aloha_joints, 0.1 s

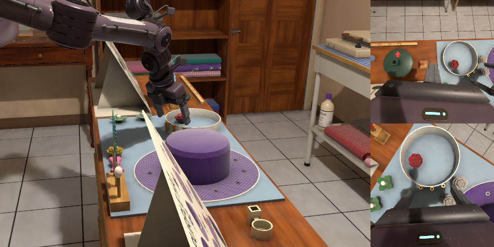R joints 74 8 -94 66 -55 -13 -89, 565 73 68, 23 30 -93, 78 -62 0, 93. L joints 96 65 -106 110 -58 -23 -45, 547 291 182, 50 5 -87, 9 -100 0, 0. Torso joints 774. Base. Camera 587 -1229 546, 1 93 -36, 100 0 2
[1.678, 1.133, -1.854, 1.913, -1.017, -0.403, -0.783, 0.00, 1.291, 0.133, -1.640, 1.144, -0.966, -0.230, -1.560, 0.85, 0.774, 0.000, 0.000, 0.000]

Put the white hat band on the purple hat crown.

[1.678, 1.134, -1.855, 1.913, -1.017, -0.403, -0.784, 0.01, 1.266, 0.112, -1.659, 1.098, -0.932, -0.226, -1.585, 0.85, 0.774, 0.000, 0.000, 0.000]
